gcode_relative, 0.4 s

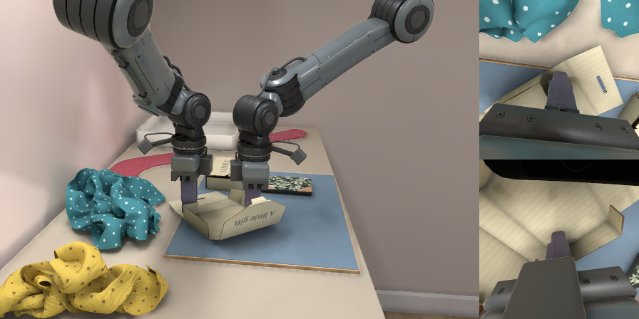R 196 -44 22, 0 0 -100, 77 -64 0, 0. L 300 35 26, -1 0 -100, 61 -79 -1, 0. Base. Camera -377 559 422, 67 -66 -32, -69 -72 3

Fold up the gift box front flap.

T2 G91 G1 X39.2 Y-20.8 Z3.7 A0.0 B0.0 C1.4 S1.0
